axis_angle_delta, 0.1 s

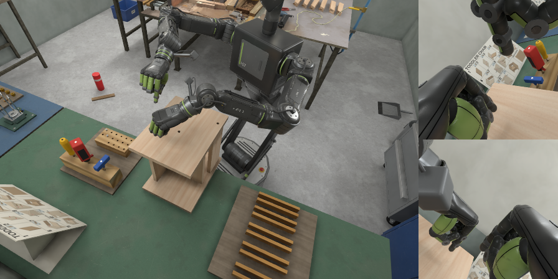R 646 20 1240, 48 31 -82, 68 46 57, 0, tips 21 44 80, 18 48 125, 6 44 75, -10 40 66, -22 39 60. L 690 85 1157, 29 -20 -94, -89 31 -34, 0, tips 21 -44 80, 18 -48 125, 6 -44 74, -10 -40 67, -22 -39 59. Base. Camera 941 582 1778, -46 -45 -77, -74 67 6

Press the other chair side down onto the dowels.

right position: 2.6 0.2 -3.4; rotation: -0.31 0.85 0.44 7.0; thumb: 0.1 0.1 0.0; index: 0.0 0.0 0.0; middle: 0.0 0.0 0.1; ring: 0.0 0.0 0.0; little: 0.0 0.0 0.0
left position: 0.1 0.0 -0.1; rotation: -0.43 0.70 -0.57 0.1; thumb: 0.0 -0.1 0.1; index: 0.0 0.0 0.0; middle: 0.0 0.0 0.1; ring: 0.0 0.0 0.0; little: 0.0 0.0 0.0
base: 0.0 0.0 0.0
